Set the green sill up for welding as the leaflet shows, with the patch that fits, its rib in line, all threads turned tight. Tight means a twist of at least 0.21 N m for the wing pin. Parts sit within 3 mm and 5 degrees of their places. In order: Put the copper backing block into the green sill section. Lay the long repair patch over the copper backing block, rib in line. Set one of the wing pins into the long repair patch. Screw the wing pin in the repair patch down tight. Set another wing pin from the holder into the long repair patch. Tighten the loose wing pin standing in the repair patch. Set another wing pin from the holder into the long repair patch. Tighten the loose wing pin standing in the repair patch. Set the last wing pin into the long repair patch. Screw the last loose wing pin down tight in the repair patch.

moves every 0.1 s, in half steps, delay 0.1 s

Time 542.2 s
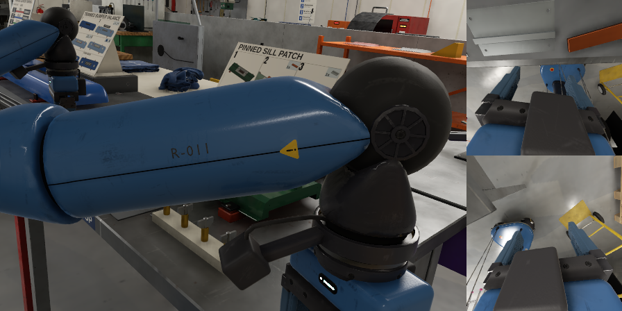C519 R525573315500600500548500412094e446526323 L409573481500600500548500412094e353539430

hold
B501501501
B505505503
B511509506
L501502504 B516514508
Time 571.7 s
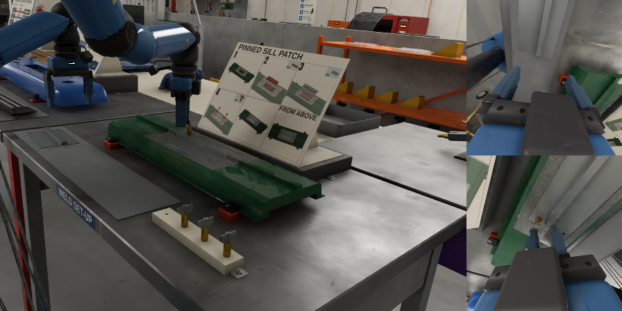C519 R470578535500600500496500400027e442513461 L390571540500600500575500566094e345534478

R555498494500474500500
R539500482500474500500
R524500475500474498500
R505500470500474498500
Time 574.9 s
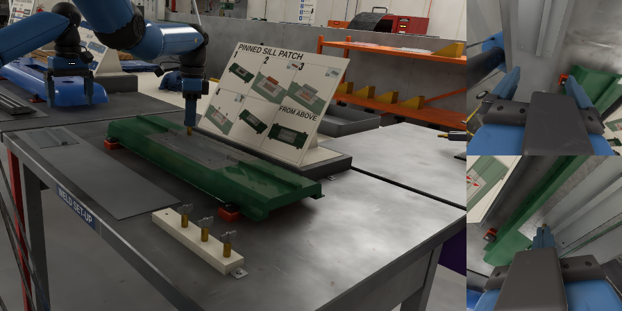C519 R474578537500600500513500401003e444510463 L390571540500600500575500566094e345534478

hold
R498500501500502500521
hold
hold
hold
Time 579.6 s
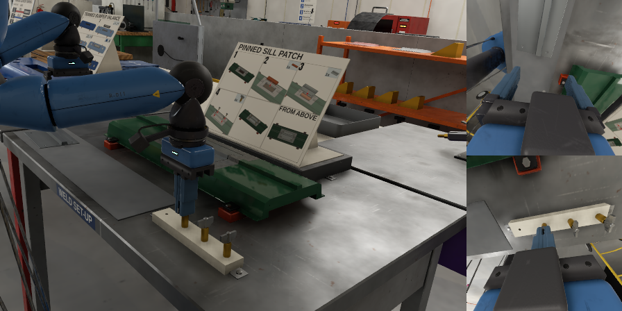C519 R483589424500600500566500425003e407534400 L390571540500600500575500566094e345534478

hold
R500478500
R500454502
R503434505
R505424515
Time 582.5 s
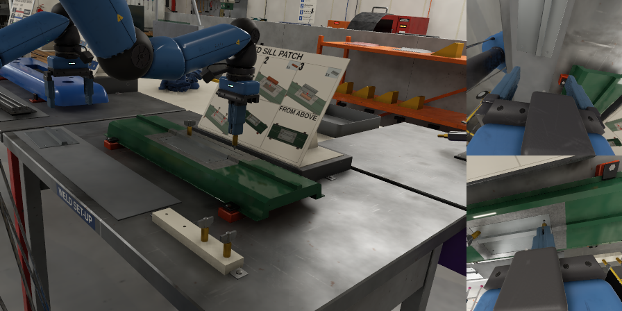C519 R505572501500600500566500425003e453521441 L390571541500600500575500566094e345534478

R498518500
R500520500
R500518500
R500516500
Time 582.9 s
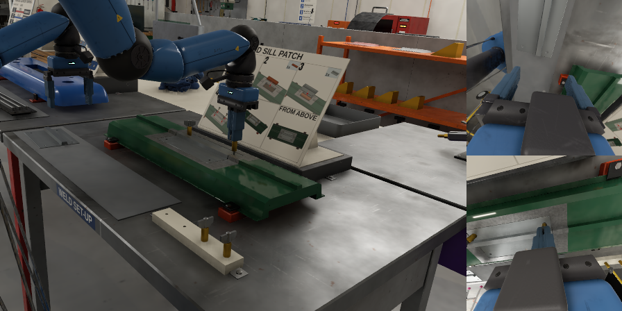C519 R505576501500600500566500425003e453521441 L390571541500600500575500566094e345534478

hold
R500504500500508500500
R500504500500546500500
R500504502500588498500
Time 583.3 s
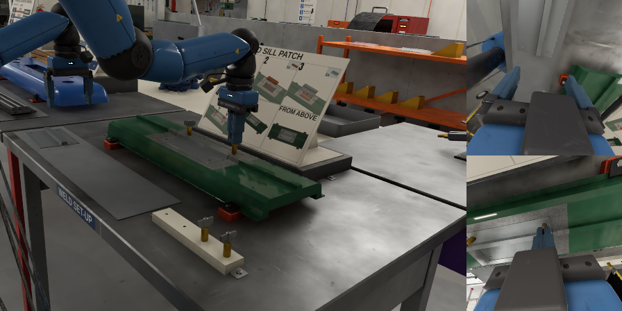C519 R505577501500600500555500416003e453521441 L390571540500600500575500566094e345534478

R500504502500608498500
R500504502500610500500
R500504502500612500500
R500504502500612498500
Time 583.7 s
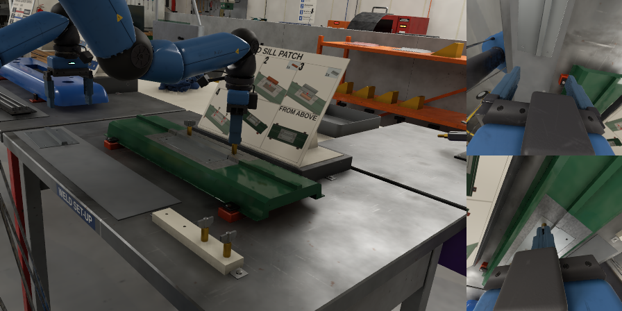C519 R505577501500600500487500401003e453521441 L390571540500600500575500566094e345534478

R500504502500612498500
R500504502500612500500
R501502502500612500500
R501502502500604500500
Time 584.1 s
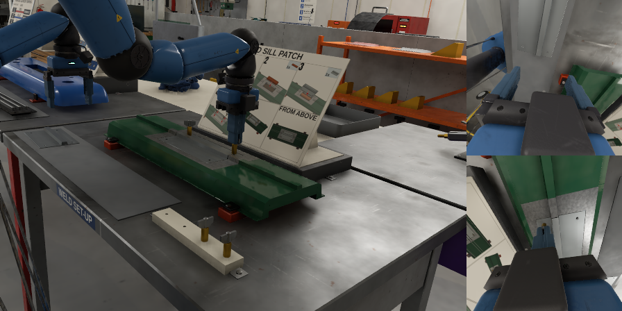C519 R505577501500600500412500453003e453521441 L390571540500600500575500566094e345534478

R500502502500566500500
hold
hold
R500502502500502500500
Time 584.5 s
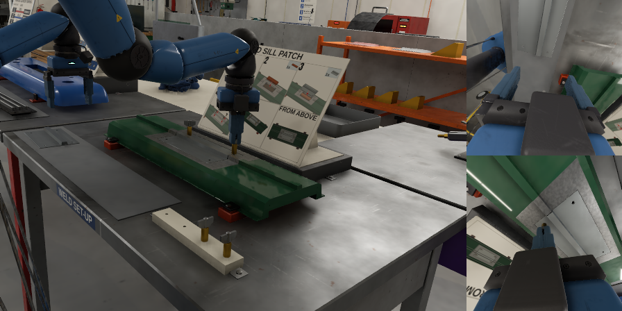C519 R505577501500600500402500480003e453521441 L390571540500600500575500566094e345534478

hold
hold
R500502502500500500525
hold
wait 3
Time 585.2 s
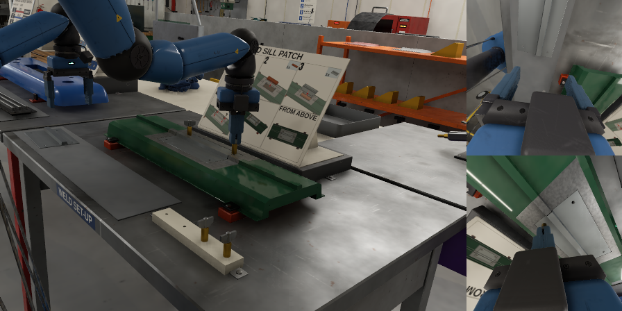C519 R505577501500600500402500480003e453521441 L390571540500600500575500566094e345534478

hold
hold
hold
hold
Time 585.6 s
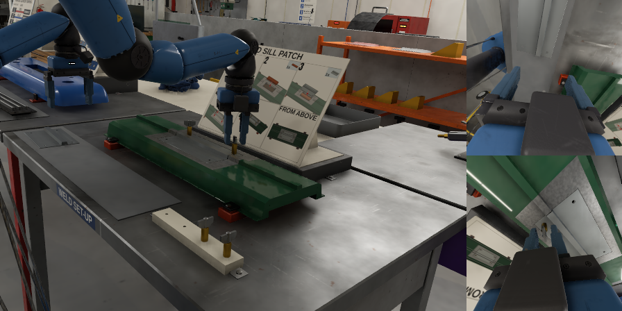C519 R505578502500600500402500480028e453521441 L390571541500600500575500566094e345534478

R499498498
R497496493500498500500
R498496475500488500500
R497498458500480500500
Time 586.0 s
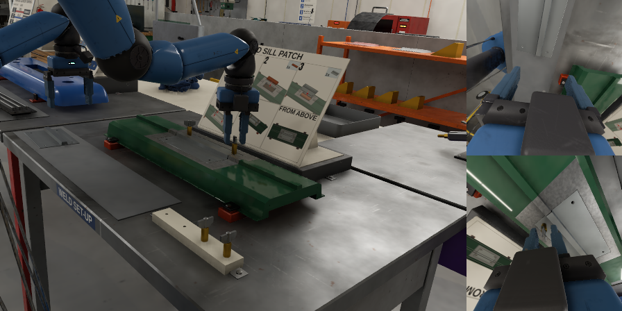C519 R505577500500600500402500478028e452523439 L390571541500600500575500566094e345534478

R489500458500476500500
R480500471500474500500
R473500492498472500500
R467502509498474501500
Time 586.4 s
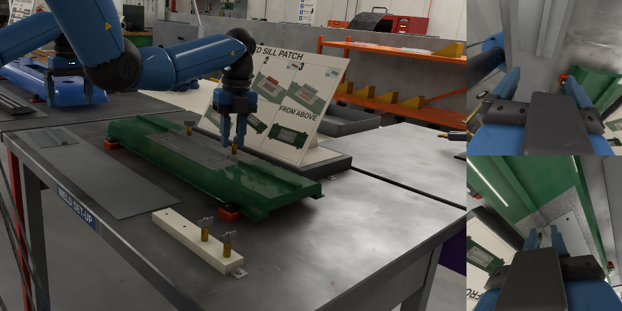C519 R503577493500600501407501463028e449526434 L390571540500600500575500566094e345534478

R467502525500474502500
R473500535500474500500
R485500540500474500500
R500500535500474500500
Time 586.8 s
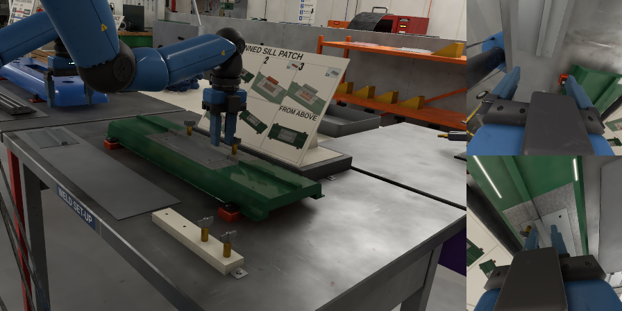C519 R497577498500600500416500445028e446526436 L390571540500600500575500566094e345534478

R517498524500474500500
R530498513500474500500
R540498497502474500500
R545500484502474500500
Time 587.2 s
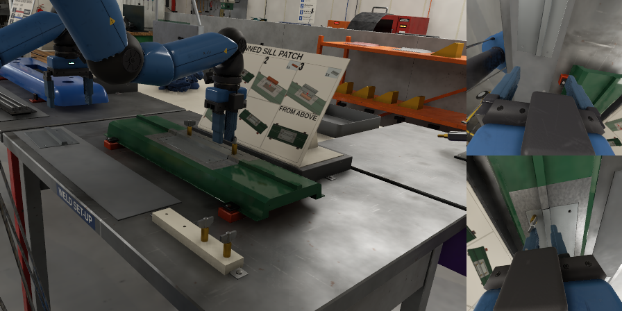C519 R499578503500600499429499430027e450523441 L390571540500600500575500566094e345534478

R544500471500474498500
R538500462500474498500
R520500459500474500500
R504500464500474500500
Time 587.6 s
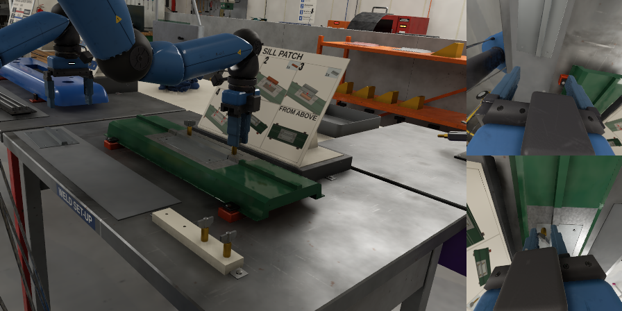C519 R508577498500600500445500417028e453522439 L390571541500600500575500566094e345534478

R486500474500474500500
R468500486500474500500
R459500499500474500500
R456500510500474500500
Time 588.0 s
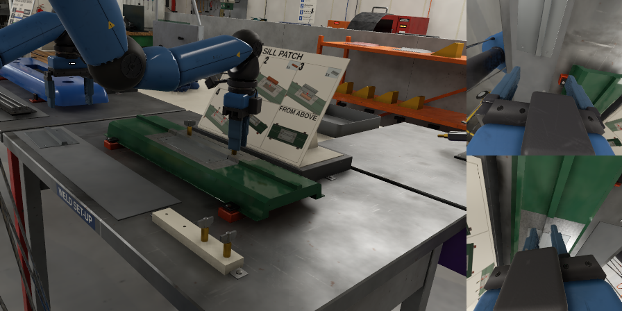C519 R506578492500600500462500407028e450525435 L390571541500600500575500566094e345534478

R462500520498474500500
R475500527498474500500
R495500530500474502500
R514500528501474502500
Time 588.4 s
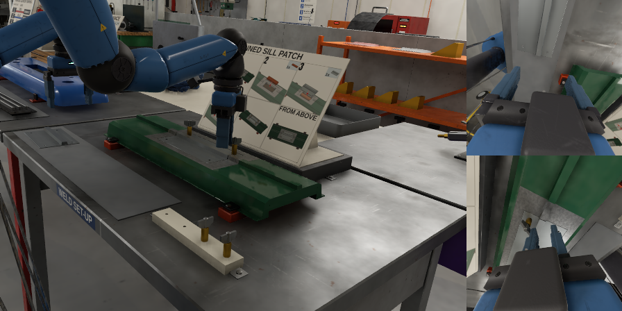C519 R498578495501600500481500402028e447526435 L390571540500600500575500566094e345534478

R533500524502474500500
R547500517500474500500
R552498504500474500500
R553498494502474499500
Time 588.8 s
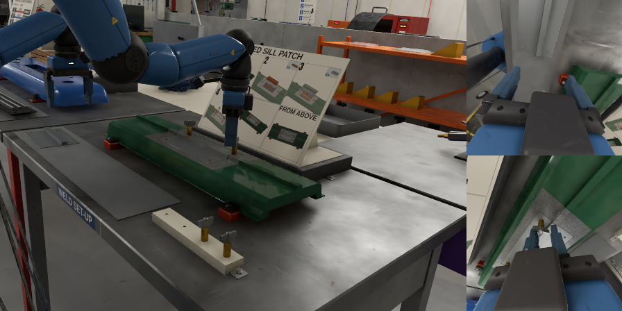C519 R504578500499600499501499400028e452522440 L390571540500600500575500566094e345534478

R541500483500474498500
R526500475500474498500
R505500470500474500500
R485500470500474500500
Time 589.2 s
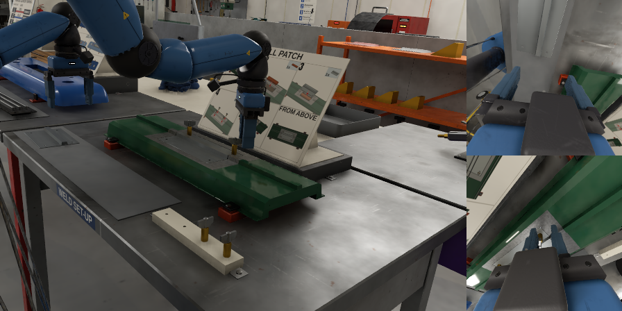C519 R513578497500600500524500403028e456521439 L390571541500600500575500566094e345534478

R470500472500474500500
R459500480500474500500
R457500492498474500500
R464500504498474500500
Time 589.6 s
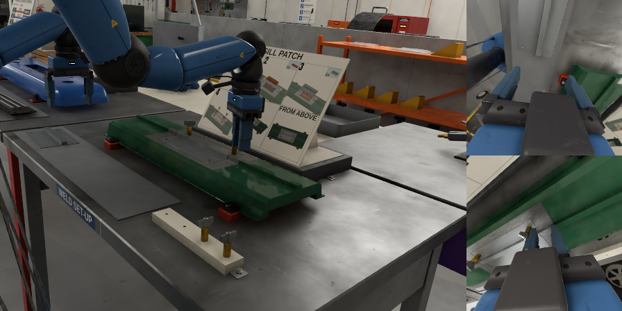C519 R508578492500600500540500408028e451524435 L390571541500600500575500566094e345534478

R477500519500474502500
R493500531500474502500
R514500536500474500500
R527500533502470500500
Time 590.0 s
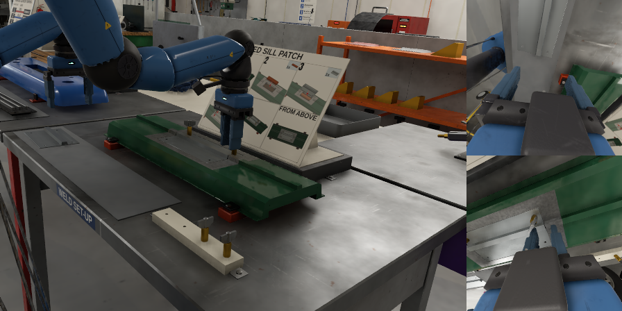C519 R503578496500600499560500420028e451524438 L390571540500600500575500566094e345534478

R518498527502446500500
R506498520502428499472
R496500509500450500500
R498500501500482500500
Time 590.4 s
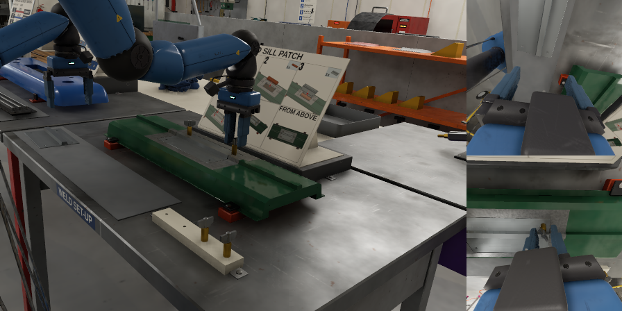C519 R506578501500600500584500446028e453521441 L390571541500600500575500566094e345534478

hold
hold
hold
R498498500500508500500
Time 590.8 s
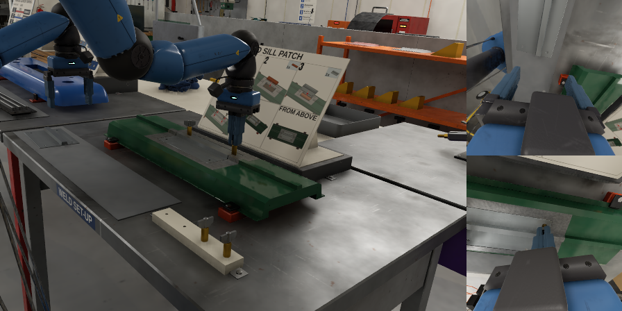C519 R505578501500600500588500453003e453521441 L390571541500600500575500566094e345534478

R499498498500544500500
R499498498500582500500
R499498498500598500500
R498498500500598500500
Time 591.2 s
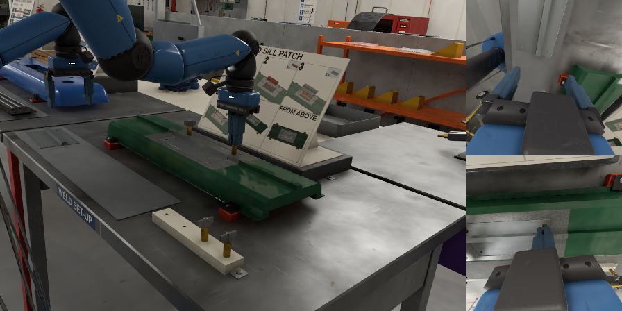C519 R506578501500600500569500428003e453521441 L390571541500600500575500566094e345534478

R498498500500582500500
R498498500500562500500
R498498500500536500500
hold
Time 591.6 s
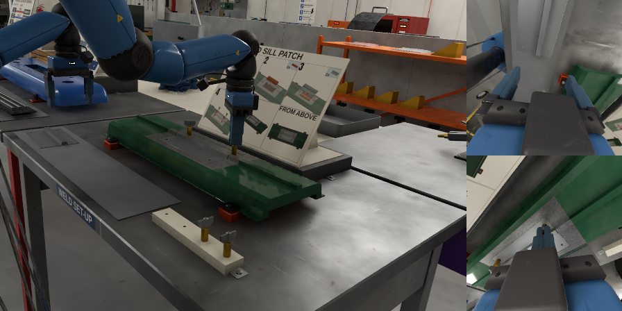C519 R506578501500600500517500401003e453521441 L390571540500600500575500566094e345534478

hold
R498498500500504500521
hold
hold
hold
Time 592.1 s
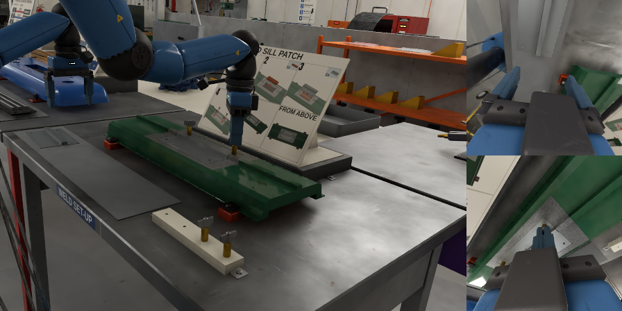C519 R506578501500600500512500401003e453521441 L390571541500600500575500566094e345534478

hold
hold
R500498500
R500480500
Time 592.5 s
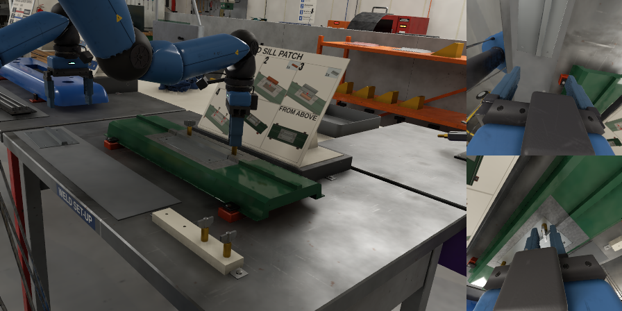C519 R505578501500600500511500401024e453521441 L390571541500600500575500566094e345534478

R499462496
R496454472500494500500
R493458443500488500500
R488476413500482500500
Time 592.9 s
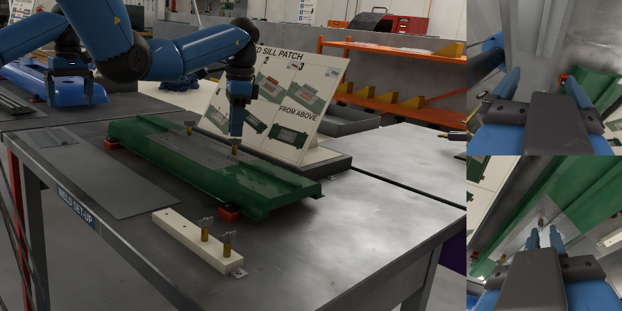C519 R505569495500600500515500401024e451524437 L390571541500600500575500566094e345534478

R484496392500478500500
R485506381500476502500
R485506381498476501500
R484506383498478500500
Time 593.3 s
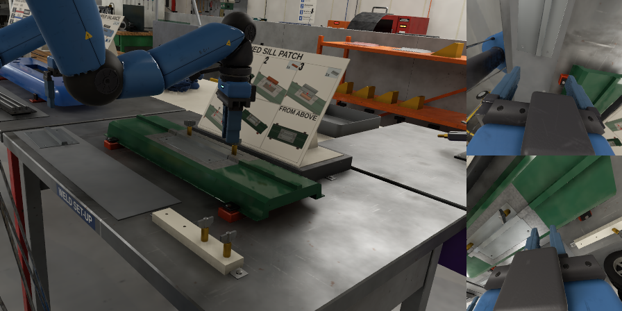C519 R501569471500600501532501405024e442531422 L390571540500600500575500566094e345534478

R484506383498476500500
R484506383498476500500
R482506383498476500500
R483508381498476501500
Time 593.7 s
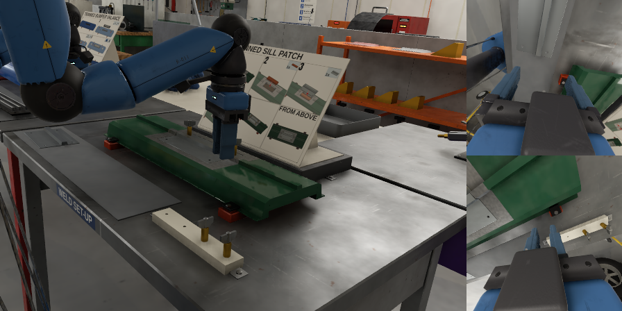C519 R498570446500600501548500412024e430535409 L390571541500600500575500566094e345534478

R484508383498476501500
R484508383498476500500
R485514390498478500500
R489532415498484500500
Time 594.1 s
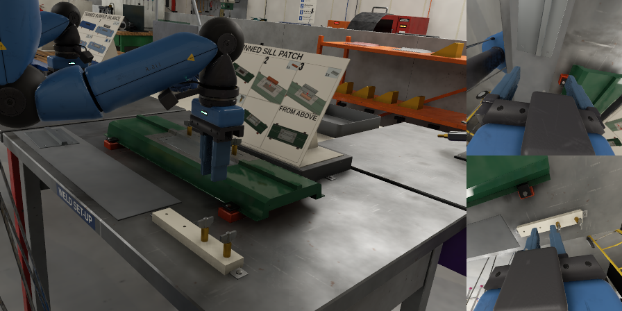C519 R495571424500600501561500421024e422535405 L390571540500600500575500566094e345534478

R492550445498488500500
R496552472
R498542489
R499522498
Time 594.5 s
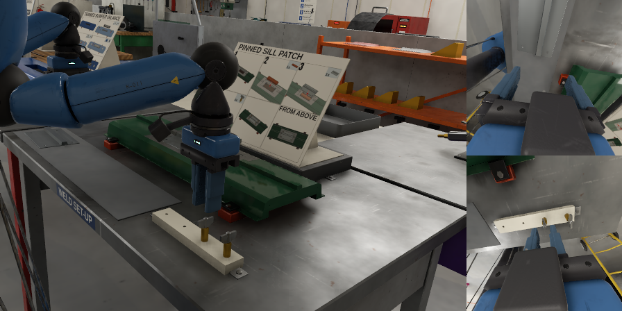C519 R494581414500600500567500425024e415535404 L390571540500600500575500566094e345534478

R500506500500500500500
hold
hold
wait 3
R500512500
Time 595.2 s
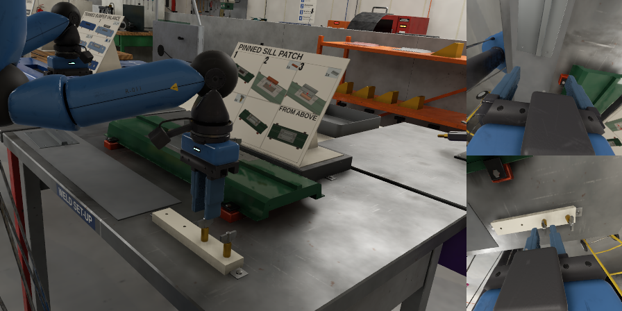C519 R494583413500600500567500425024e415535404 L390571540500600500575500566094e345534478

R500526500
R498528500
R498522500500500500476
R500512500
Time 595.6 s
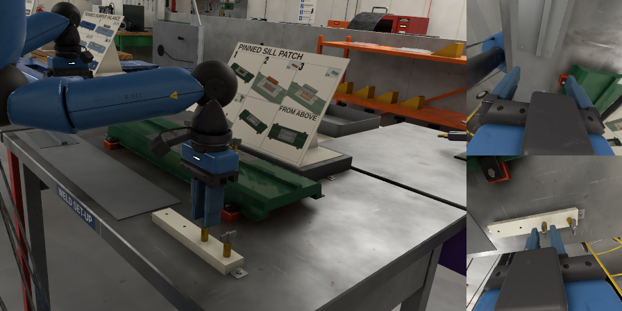C519 R493587413500600500567500425024e414535404 L390571540500600500575500566094e345534478

hold
hold
hold
hold
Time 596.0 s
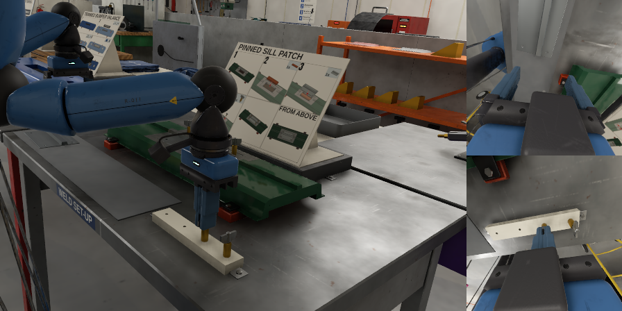C519 R494589413500600500567500425003e414535404 L390571540500600500575500566094e345534478

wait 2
R500476500
R500450502
R498428508
R493420523
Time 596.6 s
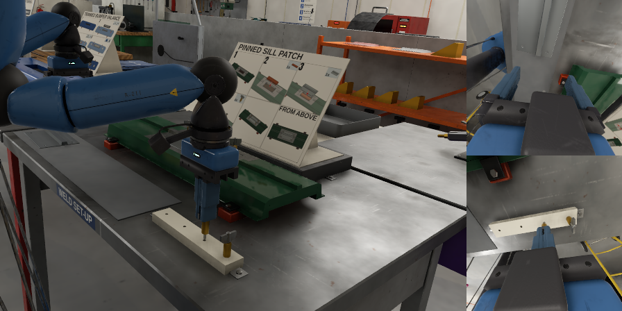C519 R493581414500600500567500425003e415535404 L390571540500600500575500566094e345534478

R482438559
R470466594
R463486613
R463496621
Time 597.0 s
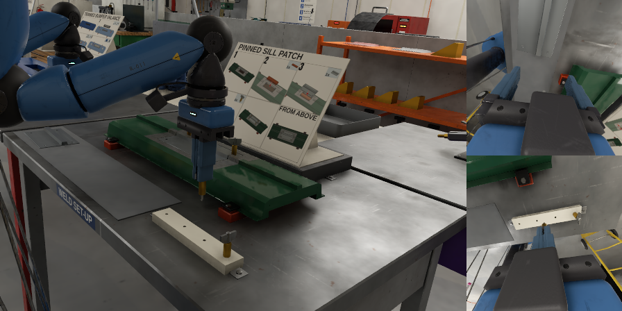C519 R489570429500600499566499425003e417535403 L390571540500600500575500566094e345534478

R463500625
R461500624
R461500622
R461500624
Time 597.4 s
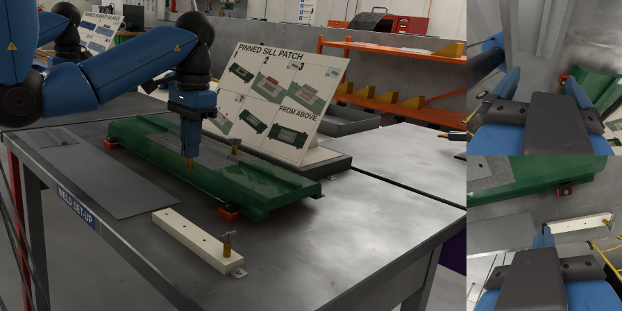C519 R482570452500600499567499425003e422535405 L390571540500600500575500566094e345534478

R461502624
R463502625
R463500625
R461500624
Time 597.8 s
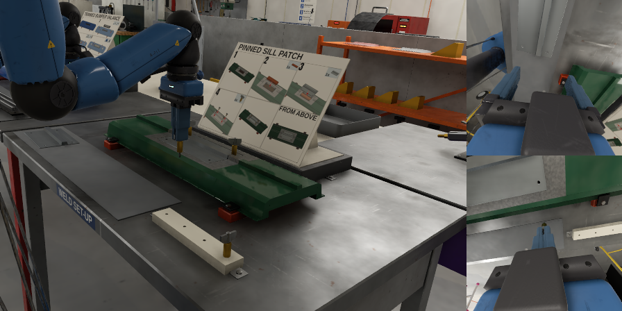C519 R473570479500600499567499425003e429534416 L390571540500600500575500566094e345534478

R461500624
R461500622
R463500621
R466500611
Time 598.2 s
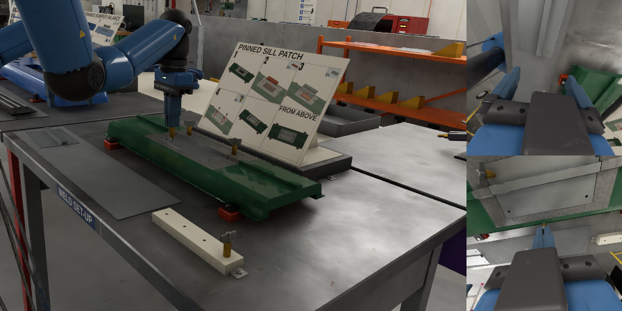C519 R464570509500600499566499425003e435527439 L390571541500600500575500566094e345534478

R475506580
R485512546
R493510519
hold
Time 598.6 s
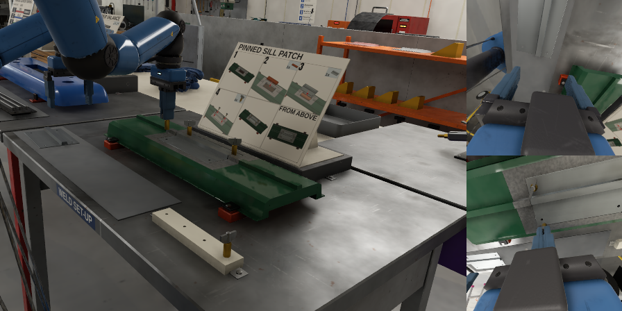C519 R460571523500600499567500425003e435523448 L390571541500600500575500566094e345534478

hold
hold
hold
hold
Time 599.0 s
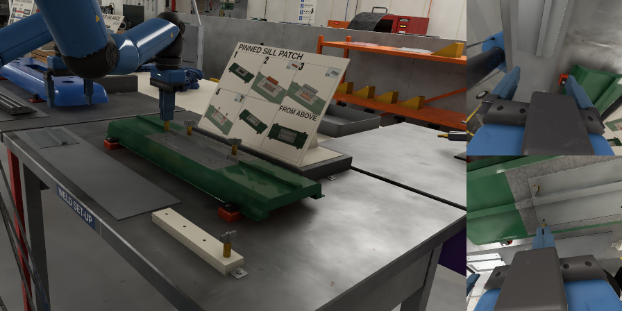C519 R460572524500600500567500425003e435523448 L390571540500600500575500566094e345534478

hold
hold
R498506501
R498514501
